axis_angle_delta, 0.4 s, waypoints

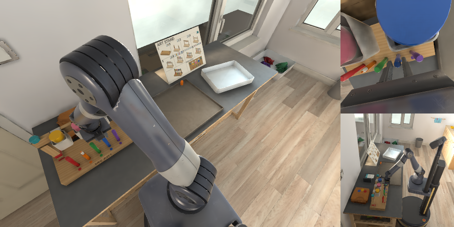R 460 223 142, 17 2 -99, 13 -99 0, 27. Base. Camera 4 116 784, 51 -31 -80, -52 -86 0

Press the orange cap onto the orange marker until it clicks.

position: 0.9 -2.2 7.2; rotation: 0.79 -0.55 -0.27 1.0; gripper: 3.0
base: 0.0 0.0 0.0
